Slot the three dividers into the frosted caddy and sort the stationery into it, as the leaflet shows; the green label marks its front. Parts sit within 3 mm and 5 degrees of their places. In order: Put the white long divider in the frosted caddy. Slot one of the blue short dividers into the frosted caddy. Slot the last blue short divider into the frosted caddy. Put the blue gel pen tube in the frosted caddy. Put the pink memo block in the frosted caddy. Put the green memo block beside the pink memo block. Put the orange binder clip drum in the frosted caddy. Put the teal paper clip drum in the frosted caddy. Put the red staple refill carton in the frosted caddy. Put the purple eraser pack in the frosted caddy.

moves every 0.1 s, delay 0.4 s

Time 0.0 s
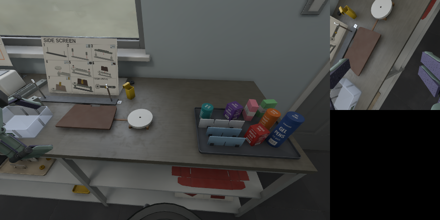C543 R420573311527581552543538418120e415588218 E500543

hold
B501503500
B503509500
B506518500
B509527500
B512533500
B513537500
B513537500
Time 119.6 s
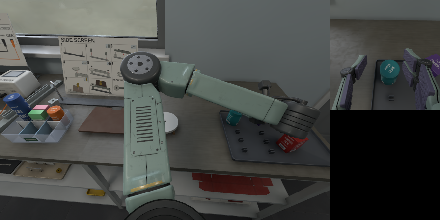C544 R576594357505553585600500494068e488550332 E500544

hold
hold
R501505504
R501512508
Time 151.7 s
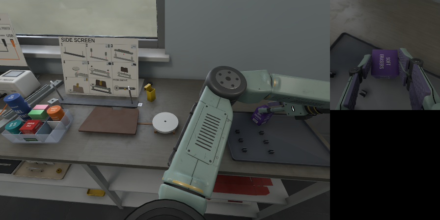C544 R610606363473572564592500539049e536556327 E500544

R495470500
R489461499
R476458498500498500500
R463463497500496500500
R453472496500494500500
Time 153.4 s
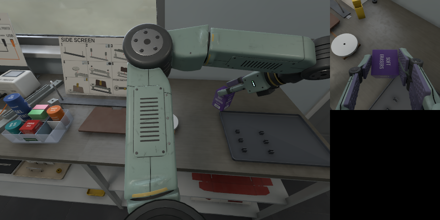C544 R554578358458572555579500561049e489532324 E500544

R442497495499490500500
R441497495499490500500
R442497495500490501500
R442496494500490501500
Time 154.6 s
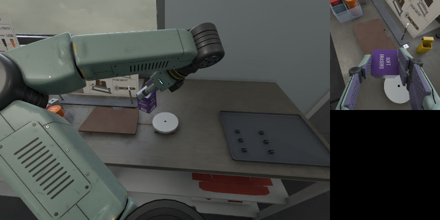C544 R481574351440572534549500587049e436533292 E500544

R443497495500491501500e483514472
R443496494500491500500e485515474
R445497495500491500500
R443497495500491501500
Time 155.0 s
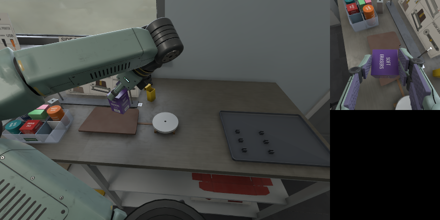C544 R457573349436572526537500593049e426536277 E500544

R444497495500491501500
R443497494500491501500
R443498494501491500500
R445502495501492501500
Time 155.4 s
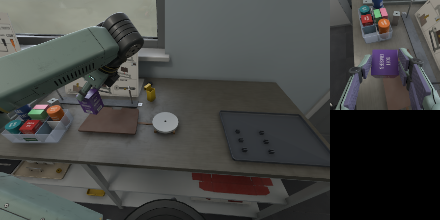C544 R433571346433573516524500597049e420541265 E500544

R445506496500492501500
R451514496500494501500
R459521497500496500500
R473523498
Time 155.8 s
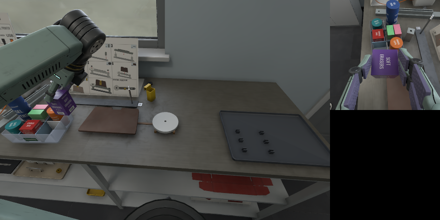C544 R406570343432573506509500600049e417544255 E500544

R489518500501499500500
R498510501
hold
hold
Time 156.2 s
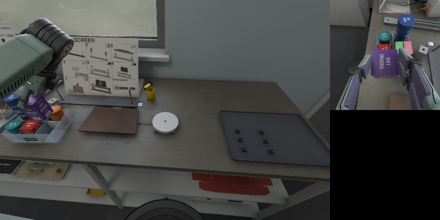C544 R388576342431572500501501600049e416547253 E500544

hold
R501500500
R501501500
R500504500500500501500
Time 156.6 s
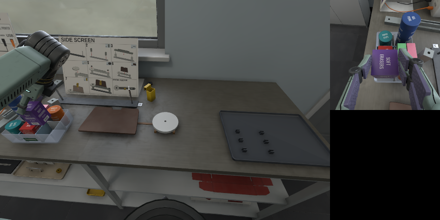C544 R384581341431572500500500600049e415550253 E500544

R500509501
R501517501
R501523500499501500500
R500526500
R500527500
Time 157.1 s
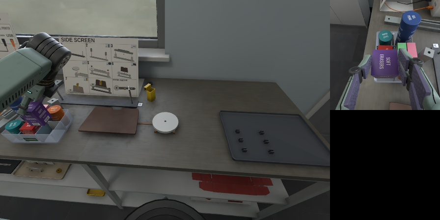C544 R384582341430572500500500600049e415550253 E500544

R500528500
R500526500
R501524500
R500519500
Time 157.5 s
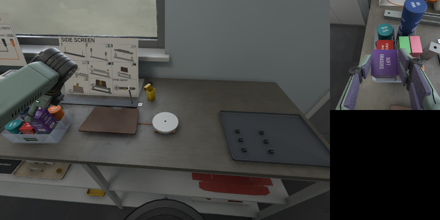C544 R385592342430572500501501600049e413554252 E500544

R500513500
R500508500
hold
R501500500
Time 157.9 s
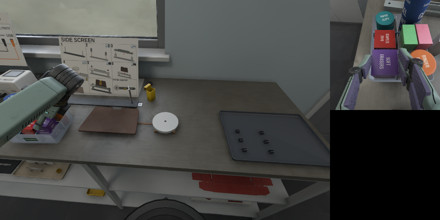C544 R385604342430572500501501600049e412560252 E500544

hold
hold
R500500500500500500510
R500500500500500500503
hold
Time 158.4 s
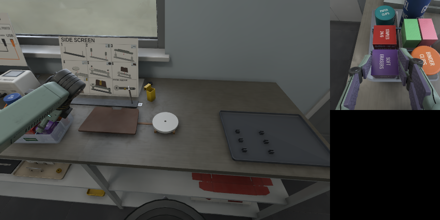C544 R385606342430572500501501600049e412561252 E500544

hold
hold
hold
R500494500
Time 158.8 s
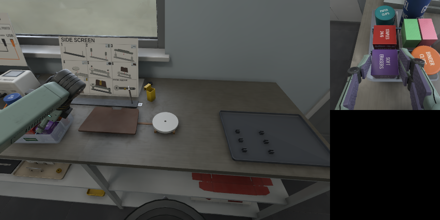C544 R385606342430572500501501600052e412561252 E500544

R500486500
R502474500
R506465499
R513458499
R519455500500500500540
R522458500500500500540
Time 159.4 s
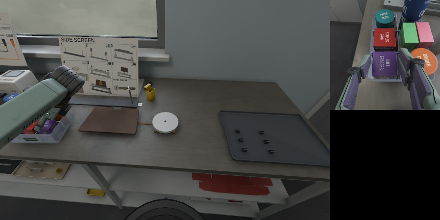C544 R385600342430572500501500600052e412558252 E500544

R521462500500499500540
R516471500500499500540
R510482500500500500540
R505491500499500500540
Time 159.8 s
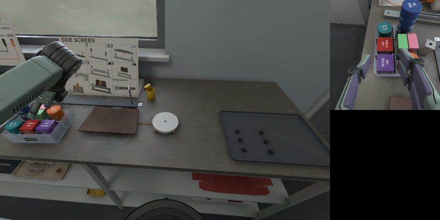C544 R392582342430572501501500600057e415549253 E500544

R502497500500500500539
hold
hold
hold
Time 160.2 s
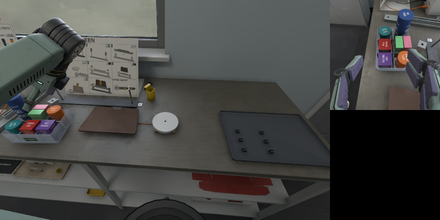C544 R397573341430572500501500600090e417545255 E500544

hold
hold
hold
hold
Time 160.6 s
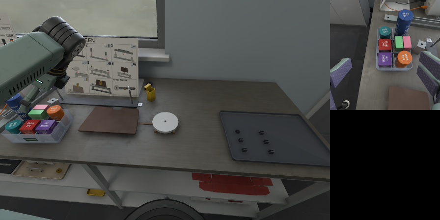C544 R397573341430572501501500600120e417545255 E500544

hold
hold
hold
hold
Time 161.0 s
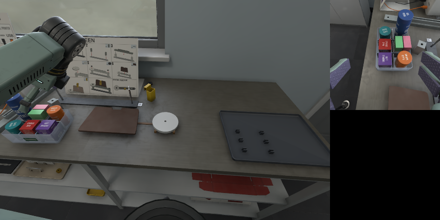C544 R397573341430572501501500600120e417545255 E500544

hold
hold
hold
hold
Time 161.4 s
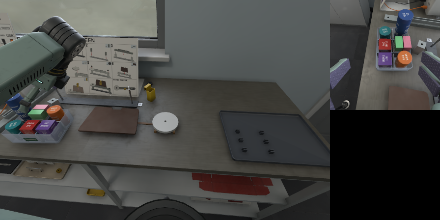C544 R397573341430572501501500600120e417545255 E500544

done
